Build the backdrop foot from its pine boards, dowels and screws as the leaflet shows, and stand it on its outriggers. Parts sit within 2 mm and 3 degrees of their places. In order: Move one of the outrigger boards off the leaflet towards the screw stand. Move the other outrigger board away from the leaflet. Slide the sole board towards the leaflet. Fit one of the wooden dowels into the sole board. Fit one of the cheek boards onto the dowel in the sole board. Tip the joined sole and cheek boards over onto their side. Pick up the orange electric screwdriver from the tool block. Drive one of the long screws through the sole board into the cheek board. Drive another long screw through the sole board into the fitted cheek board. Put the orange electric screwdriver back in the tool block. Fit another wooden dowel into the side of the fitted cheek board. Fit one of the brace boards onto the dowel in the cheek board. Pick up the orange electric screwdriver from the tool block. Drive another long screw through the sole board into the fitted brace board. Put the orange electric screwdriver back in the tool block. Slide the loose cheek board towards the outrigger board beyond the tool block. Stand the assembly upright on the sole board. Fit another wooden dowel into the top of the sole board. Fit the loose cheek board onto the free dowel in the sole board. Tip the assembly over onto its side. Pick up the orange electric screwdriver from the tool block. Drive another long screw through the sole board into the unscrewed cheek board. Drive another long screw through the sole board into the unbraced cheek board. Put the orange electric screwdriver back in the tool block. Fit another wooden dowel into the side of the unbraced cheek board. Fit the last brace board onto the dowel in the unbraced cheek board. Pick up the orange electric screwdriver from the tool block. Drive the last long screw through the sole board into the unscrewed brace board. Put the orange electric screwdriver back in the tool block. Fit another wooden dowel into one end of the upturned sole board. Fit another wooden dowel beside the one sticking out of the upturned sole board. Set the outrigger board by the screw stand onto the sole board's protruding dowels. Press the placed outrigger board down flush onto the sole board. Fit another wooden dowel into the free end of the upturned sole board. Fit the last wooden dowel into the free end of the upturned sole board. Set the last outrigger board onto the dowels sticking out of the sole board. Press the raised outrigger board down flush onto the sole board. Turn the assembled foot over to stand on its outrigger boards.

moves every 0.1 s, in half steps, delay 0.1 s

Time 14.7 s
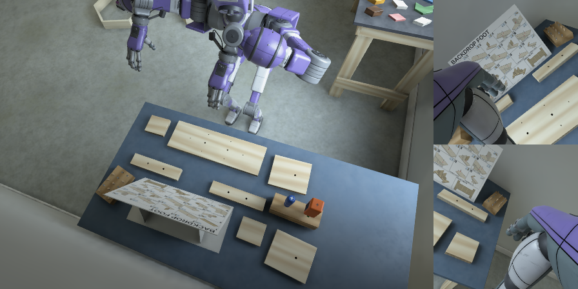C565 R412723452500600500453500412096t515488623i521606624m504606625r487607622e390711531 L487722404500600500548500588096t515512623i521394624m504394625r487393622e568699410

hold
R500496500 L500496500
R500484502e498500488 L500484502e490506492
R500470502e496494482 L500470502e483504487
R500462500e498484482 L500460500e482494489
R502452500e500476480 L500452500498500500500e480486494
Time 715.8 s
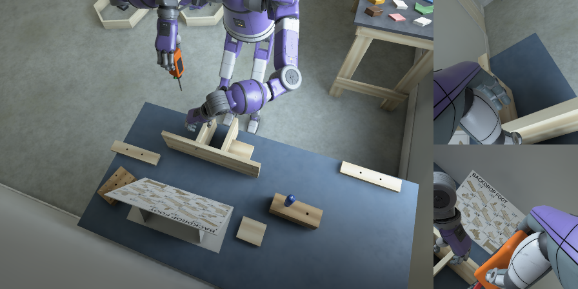C565 R453686413496600497478496403033t524523624i515572625m503569625r488565620e404668481 L467752387509600499598491485044t515483624i521424626m504424625r487423621e549720413

L512492471497448503500e533498499
L512496471496448505500
L512498468498448506500
L512502468499448504500
L512504471497448503500
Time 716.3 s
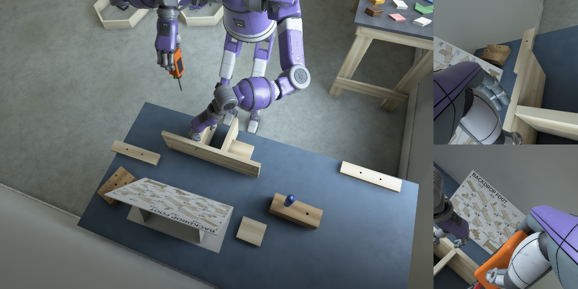C565 R453686413496600497478496403033t524523624i515572625m503569625r488565620e404668480 L471750378504600501594496534044t515483624i521424626m504424625r487423621e557721413

L512510471497448503500
L512520471499446504500
L511530472499450504500
L511534472497454503500
L509526481497464503500
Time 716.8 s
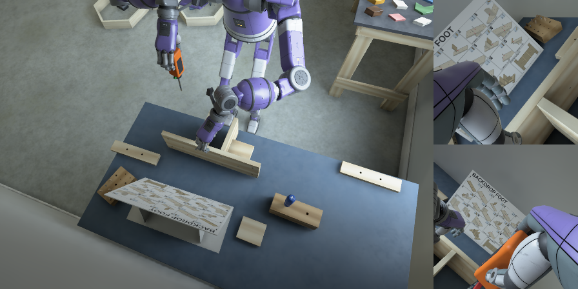C565 R453686413496600497478496403033t524523624i515572625m503569625r488565620e404668480 L474755370500600501567499574044t515483624i521424626m504424625r487423621e558724414

L505518488499476502500
L502508494500490500500
hold
hold
hold
L500508500
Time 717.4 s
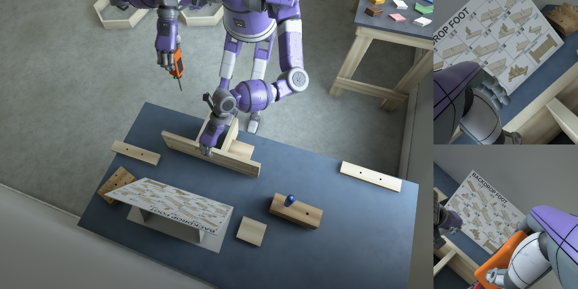C565 R453686413496600497478496403033t524523624i515572625m503569625r488565620e404668480 L475758368499600500555500584044t515483624i521424626m504424625r487423621e557727415

L500520500
L502538501
L500550500e505516510
L500558500e505518510
L500558500
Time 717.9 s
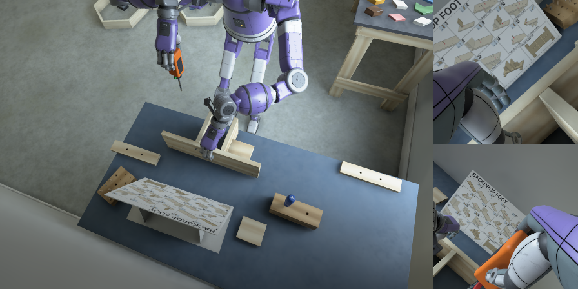C565 R453686413496600497478496403033t524523624i515572625m503569625r488565620e404668480 L475769368500600500555500584044t515483624i521424626m504424625r487423621e557731417

L502552501
L500542500
L499528502
L500516500
L500506500
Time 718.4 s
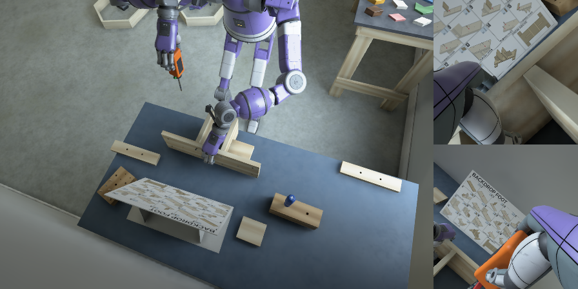C565 R453686413496600497478496403033t524523624i515572625m503569625r488565620e404668480 L475779368500600500555500584044t515483624i521424626m504424625r487423621e557735420

hold
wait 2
Lt500495500i500506500m500505500r500505500
hold
Li500506500m500505500r500505500
Lt500496500i500506500m500505500r500505500
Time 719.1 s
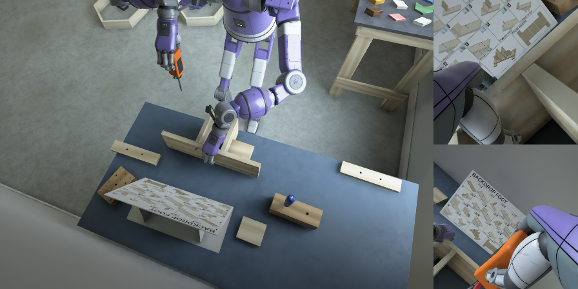C565 R453686413496600497478496403033t524523624i515572625m503569625r488565620e404668480 L474780368499600500555500584035t515479624i521429626m504428625r487428621e557735420

Li500506500m500505500r500505500
Lt500496500i500506500m500505500r500505500
Lt500496500i500502500m500505500r500505500
Lt500496500m500505500r500505500
Lt500496500m500505500r500505500
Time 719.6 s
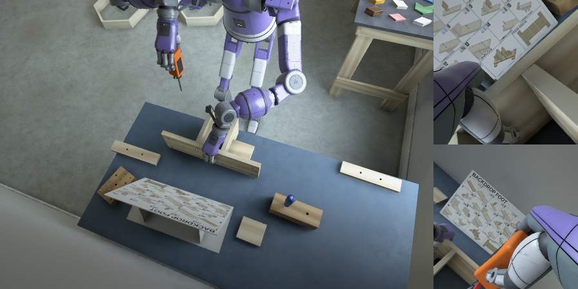C565 R453686413496600497478496403033t524523624i515572625m503569625r488565620e404668480 L475780368499600500555500584024t515474624i521434626m504436625r487435622e557735420

Lt500496500m500505500r500505500
Lt500496500m500500499r500505500
Lt500496500m500500499r500505500
Lt499496500r500505500
Lt499500500i500502500r500501500
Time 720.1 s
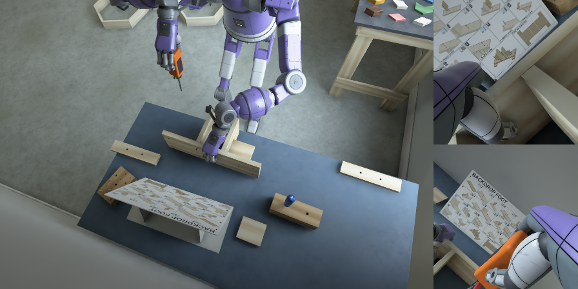C565 R453686413496600497478496403033t524523624i515572625m503569625r488565620e404668480 L475780368499600500555500584017t515468625i521434626m504438625r487442622e557735420

Lt502480493i500513496m500506498r501501499
Lt505461480i499524490m501512495
Lt508451468i499531485m501516493r501506497
Lr501509496
Li500531485m500516493
hold
Lt507453469m501516492
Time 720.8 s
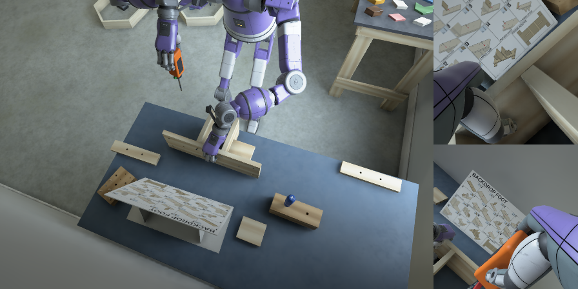C565 R453686413496600497478496403033t524523624i515572625m503569625r488565620e404668480 L475780368499600500555500584012t516465624i520437625m503439625r487442621e557735420

hold
hold
L500488500
L499474502497498500500
L499452502492498503500
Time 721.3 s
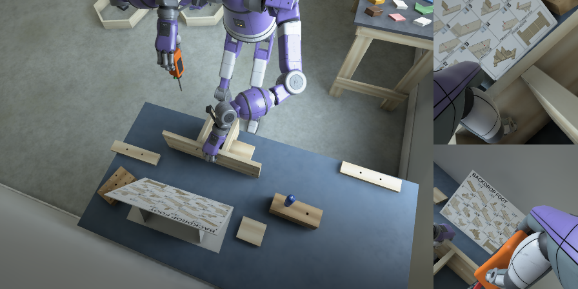C565 R453686412496600497478496403033t524523624i515572625m503569625r488565620e404668480 L475779368500600500555500584012t516465624i520437625m504440625r487442621e558735419

L502434504485500505500
L505424507474500509500
L505426512464498514500
L507438517460500518500t505451467m500513494r500504499e544508514
L509450521459500517500e542514518
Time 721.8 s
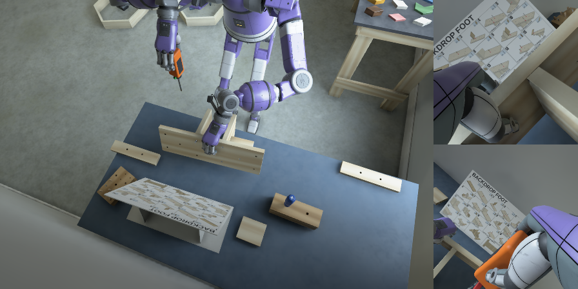C565 R453686412496600497478496403033t524523624i515572625m503569625r488565620e404668480 L475764368492598480553521582012t518467624i520438625m504441624r488446620e564734420

L509456523457500516500e537522524
L507464525459500517500t504451467r501502500e532528530
L510468525457500519500r501501500e531532535
L512474526456500517500e527534536
L513482527457500516500r500499500e523538541
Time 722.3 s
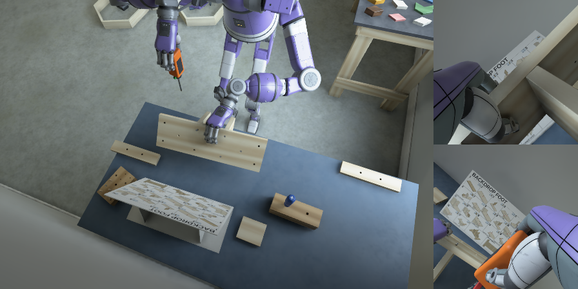C565 R453686412496600497478496403033t524523624i515572625m503569625r488565620e404668480 L477753374474575440545565562012t518467624i520438625m503442624r488446621e576744430

L514486530456500517500e520540547
L514492530456498517500t503450467r500502499e515538547
L514498533453498518500r500505498e511534549
L515504537453500518500e507530543
L516508540454500516500r500502499e504522532
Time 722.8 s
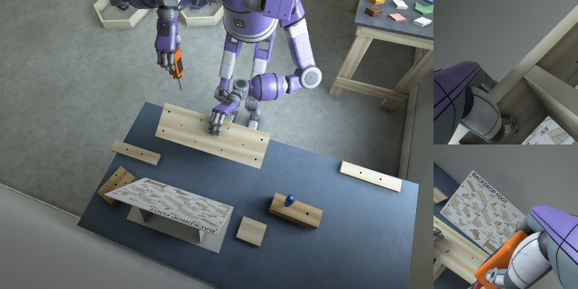C565 R453686412496600497478496403033t524523624i515572625m503569625r488565620e404668480 L480751380465543417532589532012t518467624i520438625m503442624r488446621e580752441

L516514543457500516500t503450467r500499500
L516514543459500517500
L512512535468500512500r500502499
L510504522478500507500t503451467i500529486r501505498
L505498510
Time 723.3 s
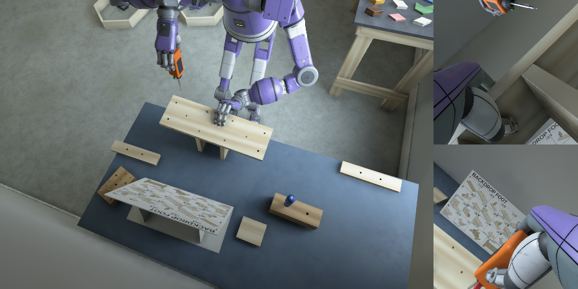C565 R453686412496600497478496403033t524523624i515572625m503569625r488565620e404668480 L484754390461505408518598498012t517467624i520438625m503442624r487445621e579757448

hold
hold
hold
L502494501t502451468i500530485r500504499
L502494501496500502500
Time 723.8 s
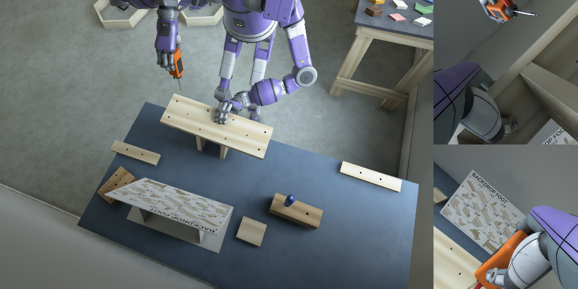C565 R453686412496600497478496403033t524523624i515572625m503569625r488565620e404668480 L484755391462501408517598494012t517466624i520438625m503442624r488446621e579758448

L503494503r500503499
L500494503r501500500
hold
Lt501451468r500502499
Lm502513493r500505498
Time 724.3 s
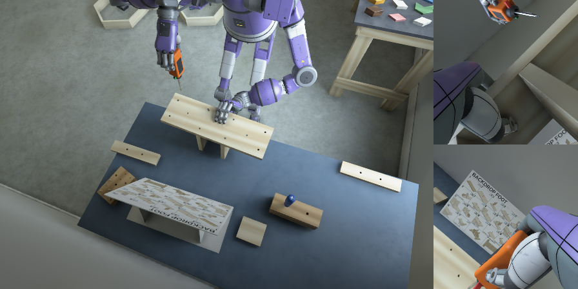C565 R453686412496600497478496403033t524523624i515572625m503569625r488565620e404668480 L485754391462499408516598492012t517466624i521438625m503441625r488444622e579758448

hold
hold
hold
L502498501
L502500501496500499500
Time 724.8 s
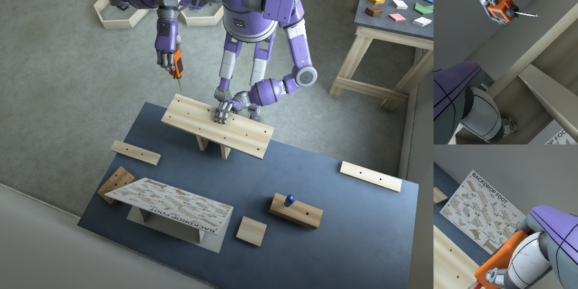C565 R453686412496600497478496403033t524523624i515572625m503569625r488565620e404668480 L485754391462499408516598492012t516466624i521438625m505441625r487444622e579758448

L502506501494500498500
L500510500494500498500
L499512502
L500510503
L502506501
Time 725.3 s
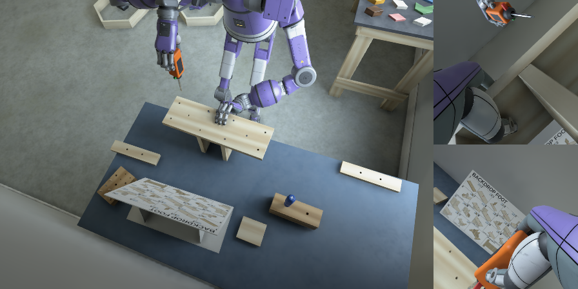C565 R453686412496600497478496403033t524523624i515572625m503569625r488565620e404668480 L485758391461497408518598490012t516466624i521438625m505440625r487444622e577758448

L502502501
hold
L499496502
hold
hold
hold
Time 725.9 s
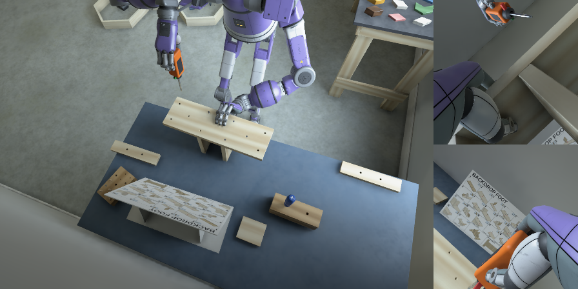C565 R453686412496600497478496403033t524523624i515572625m503569625r488565620e404668480 L485759391461497408518598490012t516466624i521438625m505440625r487444622e577759448

hold
hold
L500498500
hold
hold
R511506496
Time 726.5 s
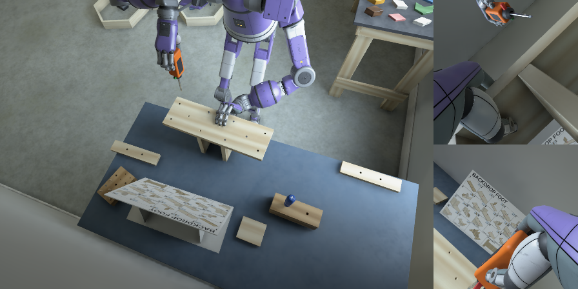C565 R453686413496600497478496403033t524523624i515572625m503569625r488565620e404668480 L485759391461497408518598490012t516466624i521438625m505440625r487444622e577759448

R523516491
R541532486500500497500
R557542480501500496500
R566550475501500496500
R568552474
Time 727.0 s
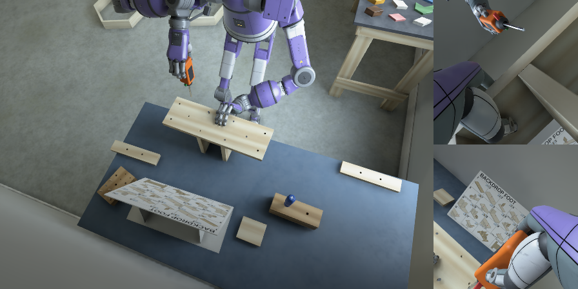C565 R463694408498600497478497403033t524523624i515572625m503569625r488565620e408670475 L485759391461497408518598490012t516466624i521438625m505440625r487444622e577759448

R559550477500500497500
R546544484e524514473
R526538491e513510485 Li499529486r501506497
R511530496
R503520500
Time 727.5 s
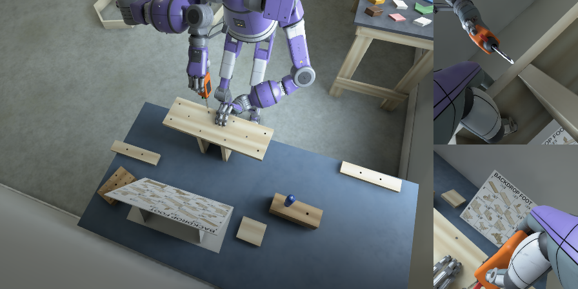C565 R475708403500600497478497403033t524523624i515572625m503569625r488565620e415675465 L485759391461497408518598490012t516466624i520438625m505440625r487443622e577758448

R500510503 Lt502452469r501508496
R500504503
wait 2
R499498502
R498498499
R498500499
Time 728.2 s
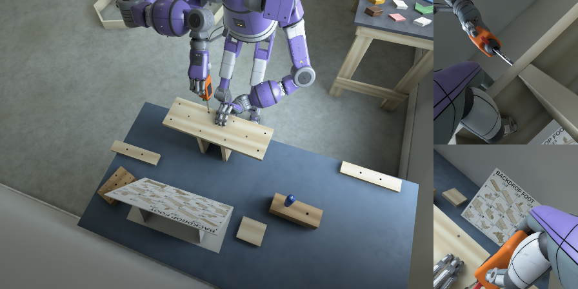C565 R475710403500600497478497403033t524523624i515572625m503569625r488565620e415676465 L485759391461497408518598490012t516466624i520438625m505440625r487444621e577758448

R498500499
hold
hold
R500498503
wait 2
R502498501
R502502501
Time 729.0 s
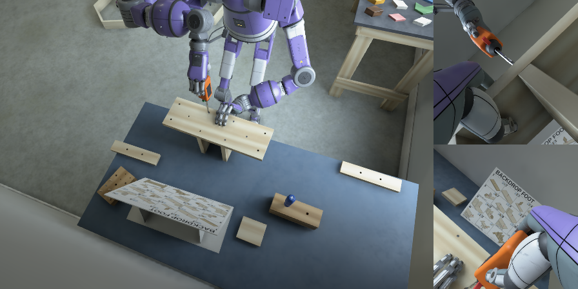C565 R475710403500600497478497403033t524523624i515572625m503569625r488565620e415676465 L485759391461497408518598490012t516466624i520438625m505440625r487444621e577758448

R502506501
R500506503
R500508503
R500510500
R500516500501500498500
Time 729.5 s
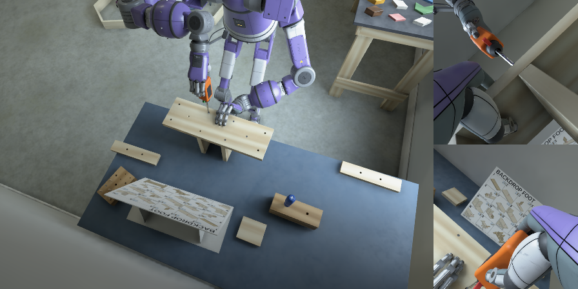C565 R475712403500600497478497403033t524523624i515572625m503569625r488565620e414677465 L485759391461497408518598490012t516466624i520438625m505440625r487444621e577758448

R500520503
R500520503
R499520502
R499518502
hold
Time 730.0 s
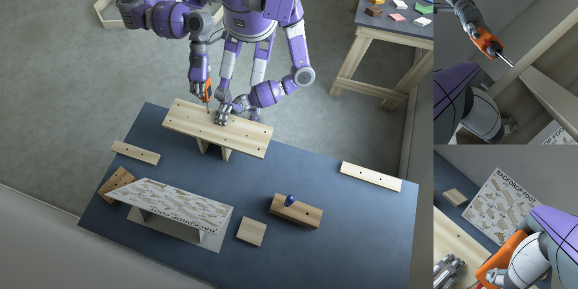C565 R475712403501600496478496402033t524523624i515572625m504569625r488565620e414678465 L484759391461497408518598490012t516466624i520438625m505440625r487444621e577758448

Lt501452469i499529486m500515492
R502516501
R502512501
R499506502
R499504502
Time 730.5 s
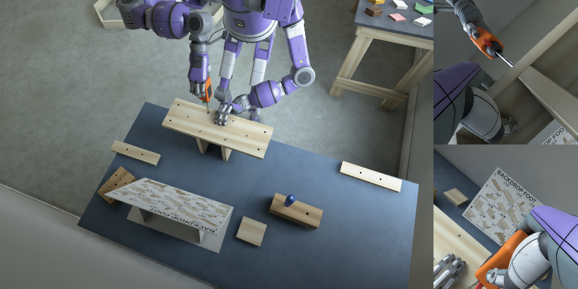C565 R475712403501600497479497402033t523523624i515572625m504569625r488566620e414678465 L484759391461497408518598490012t516466624i521438625m505440625r487444621e577759448

R502502501
hold
R502502501
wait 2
R502504501
R502508501
R503514500
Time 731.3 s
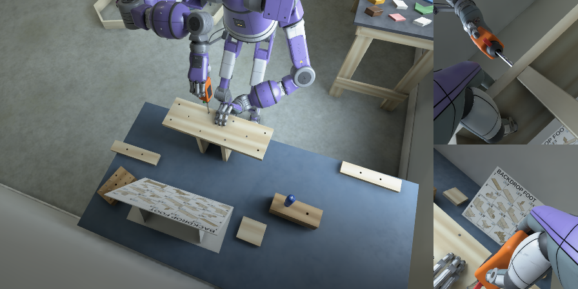C565 R475712403501600497478497402033t524523624i515572625m504569625r488566620e414678465 L485759391461497408518598490012t516466624i521438625m505440625r487444621e577758448

R503522500
R503526500502502501500
R502530501
R499532502 L500498503
R499534502
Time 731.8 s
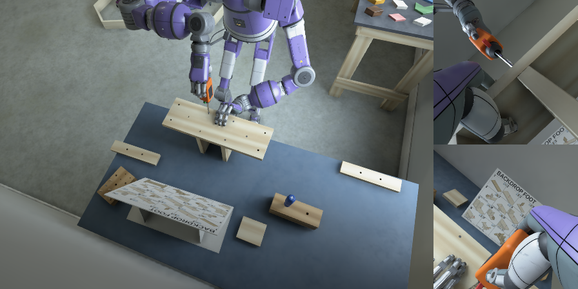C565 R476713403501600495478496403033t523523624i515572625m504569625r488565620e415679464 L485759391461497408518598490012t516466624i521438625m505440625r487444621e577758448

hold
hold
R496534502
hold
R497534503
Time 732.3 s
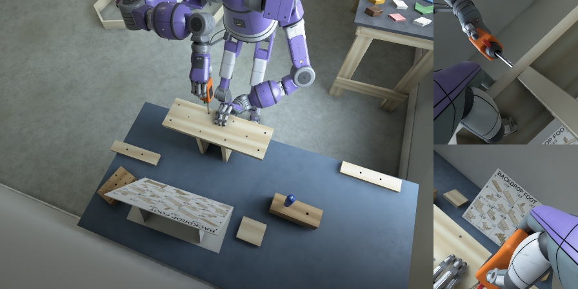C565 R476713403501600495479496402033t523522624i515572625m504569625r488566620e415679464 L485759391462497408518598490012t516466624i521438625m505440625r487444621e577758448

hold
R497534500
R497532500
R496522502
R497510503r500504501
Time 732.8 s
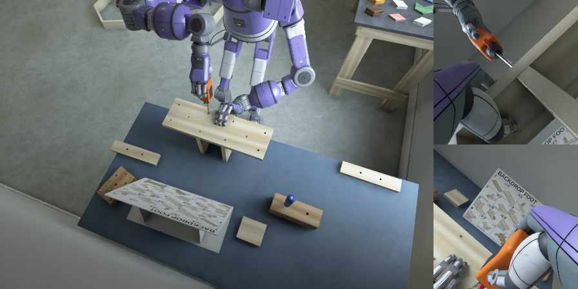C565 R476713403501600496479496402034t517521624i516571625m504570625r487568620e415679464 L484759391462497408518598490012t516466624i521438625m505440625r487444621e577759448

R497496500r501502501e503488500
R499482502r501502501
R500474503r501500500
R502476501t503552473r500499499
Rt502551474
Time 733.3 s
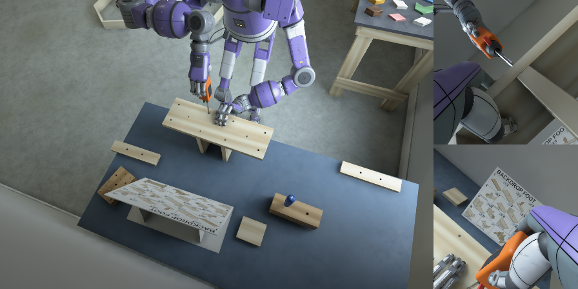C565 R476711403500600497478497403034t520522624i516571625m504570625r488571622e415676464 L485759391461497408518598490012t516466624i521438625m505440625r487444621e577759448

hold
hold
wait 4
R500492500
R500484500
R499472502
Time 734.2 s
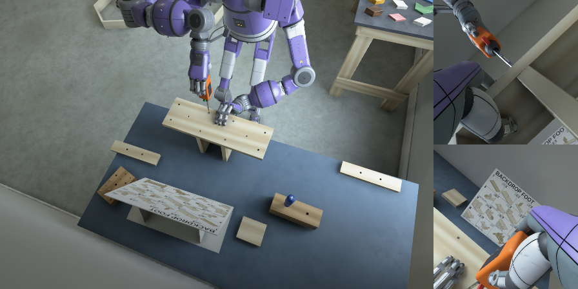C565 R476708403500600497477497403034t519522624i516571625m504570625r488570621e416675464 L485759391461497408518598490012t516466624i521438625m505440625r487444621e577758448

R500466503
R502470501
R502480501
hold
hold
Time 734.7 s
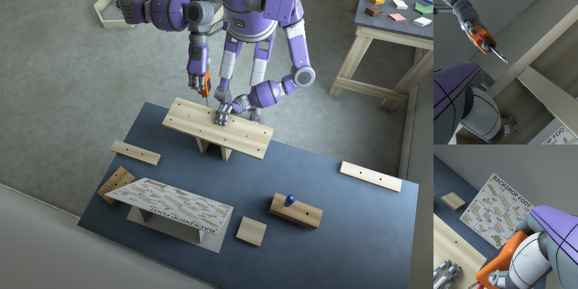C565 R476702403500600497477497403034t519522624i516571625m504570625r488570621e417672465 L485759391461497408518598490012t516466624i521438625m505440625r487444621e577758448

R500498500
hold
R499496502 Lm499516492
R486490507
R471480512
R452466522 Lm502514493
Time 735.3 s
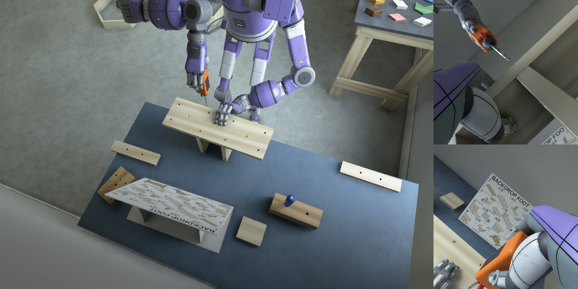C565 R473700404500600497477497403034t519522624i516571625m504570625r488570621e415672467 L485759391461497408518598490012t516466624i521438625m502441625r487444621e577758448

R434454527e455486549
R426450531e457484553
R429450531e461488551
R445462524
R466474515
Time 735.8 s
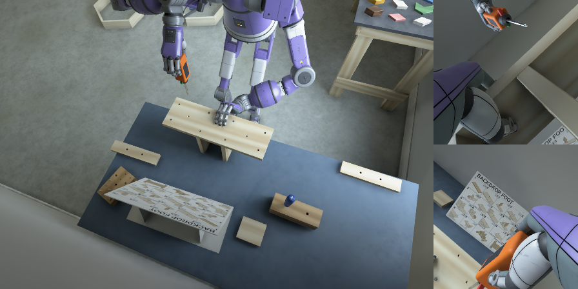C565 R455688411501600497477497403034t519522624i516571625m504570625r488570621e404669479 L485759391461497408518598490012t516466624i521438625m504441625r487444621e577758448

R483488507
R495494503
hold
hold
L500490500501500498500
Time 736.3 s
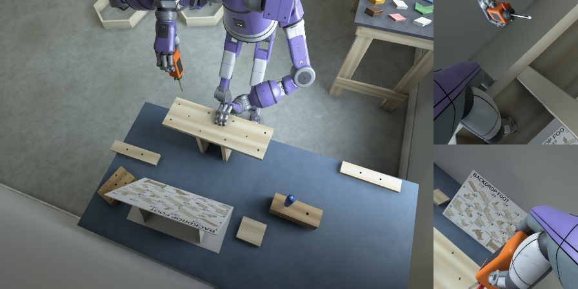C565 R452687412500600497477497403034t519522624i516571625m504570625r488570621e403669481 L485759391461497408518598490012t516466624i521438625m504441625r487444621e577759448

L498480496505500497500
L493468486512498495500
L490460475522498490500
L485460466532500488500
L485464463537500485500e507486482
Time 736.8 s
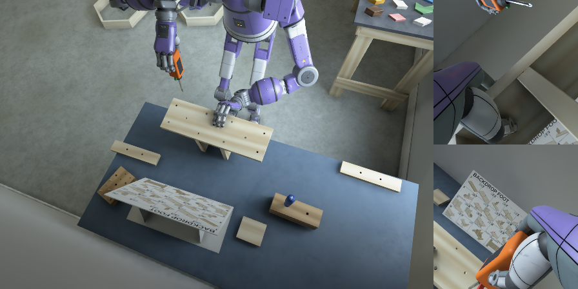C565 R452687412500600497477497403034t519522624i516571625m504570625r488570621e403669481 L482753386463517409525597508012t516467624i521438625m504441625r487444621e580757447

L485472466540500482500e501484474
L485480471538500483500e496480470
L487484473540500484500e490474462
L487488473541500483500i498527487m501514492e487468454
L487498475543500481500e482464450
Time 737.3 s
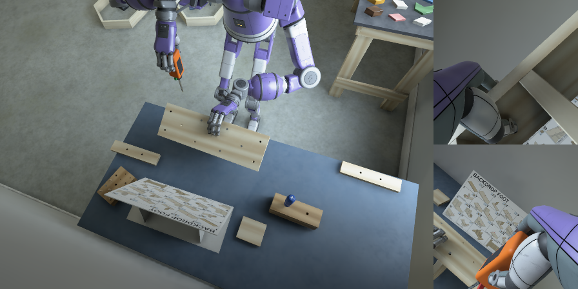C565 R452687412500600497477497403034t519522624i516571625m504570625r488570621e403669481 L478751377469556423540581543012t516467624i521439625m504441624r487444621e578751438

L490500478540500482500e479462450
L490506478543500481500e477462453
L490514481541500483500t501450468i498526488m501513494r501506498e473462458
L492516482541500483500e472462460
L493520483543500481500e468466464
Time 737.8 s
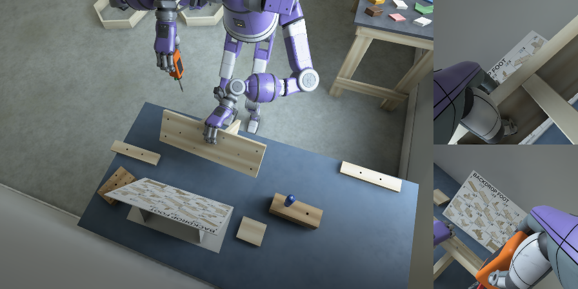C565 R452687412500600497477497403034t519522624i516571625m504570625r488570621e403669481 L476757372481586452551550570012t515468624i521439625m503442624r487445621e571741426

L493524483543500481500e462468467
L493528483541500483500e461470472
L495532488538498483500e459476477
L495532490537498485500e458480482
L495524493529500488500e465484486
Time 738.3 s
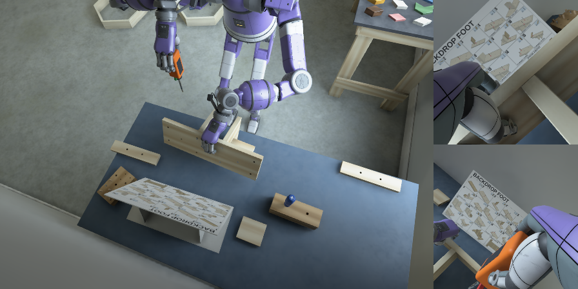C565 R452687412500600497477497403034t519522624i516571625m504570625r488570621e403669481 L474767369497599487556512582012t515468624i521439625m503442624r487444621e560735420

L498512496518500492500e477488490
L501502498510500495500e485492495
hold
hold
L499492502504500498500
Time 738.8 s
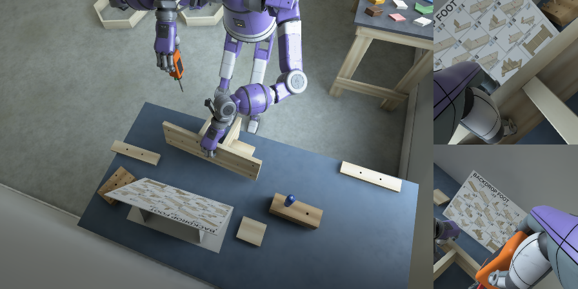C565 R453687412500600497477497403034t519522624i516571625m504570625r488570621e403669481 L474770368500600495557504582012t514468624i521439625m503441624r487444621e558734419

L499492502
hold
hold
hold
L502492501503500497500
hold
